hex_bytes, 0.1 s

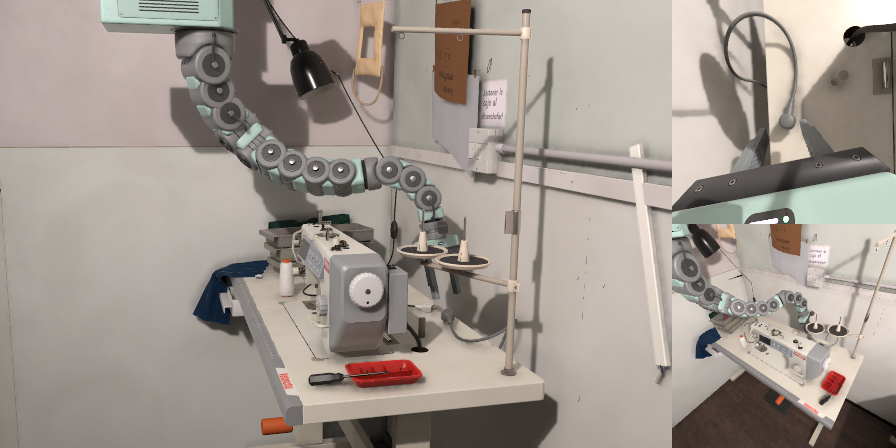R 295 465 1756, 20 97 -16, -91 12 -40, 54. Base. Camera 1310, 0 16 99, 100 -1 0

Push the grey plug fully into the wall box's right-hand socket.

80180D83E7F880F80A821800800800
